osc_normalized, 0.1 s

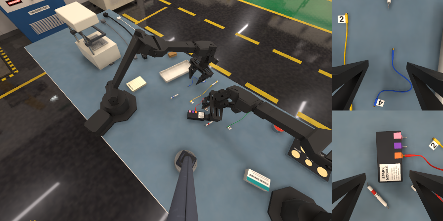R 253 34 57, -11 24 -96, 90 44 0, 64. L 429 180 52, -23 11 -97, 39 92 1, 56. Camera -106 35 649, 40 26 -88, 54 -84 0

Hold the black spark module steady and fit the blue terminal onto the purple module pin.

[0.002, 0.005, -0.002, 0.000, 0.000, 0.000, -0.93, 0.011, 0.008, -0.030, -0.002, -0.005, 0.007, -0.68]
